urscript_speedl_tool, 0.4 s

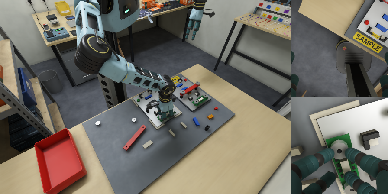R 97 642 447, 7 100 3, -33 0 94, 12, tips 18 -14 131, 19 15 131, -19 14 131, -19 -13 131. L 283 401 879, 0 100 0, -42 0 -91, 112, tips 19 66 131, 19 -66 131, -19 -66 131, -19 66 131. Base. Camera 716, -1 75 66, 100 1 0

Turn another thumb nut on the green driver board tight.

speedl(in_tool([0.015, -0.033, -0.001, 0.17, -0.01, 2.18]), a=5) # right
rq_move(229) # right
set_thumb([0.000, 0.000, 0.000]) # right
set_index([0.000, -0.002, 0.002]) # right
set_middle([0.000, 0.000, 0.000]) # right
set_ring([0.000, 0.000, 0.000]) # right
speedl(in_tool([0.000, 0.000, 0.000, 0.00, 0.00, 0.00]), a=5) # left
rq_move(0) # left
set_thumb([0.000, 0.000, 0.000]) # left
set_index([0.000, 0.000, 0.000]) # left
set_middle([0.000, 0.000, 0.000]) # left
set_ring([0.000, 0.000, 0.000]) # left
set_base([0.000, 0.000, 0.000])
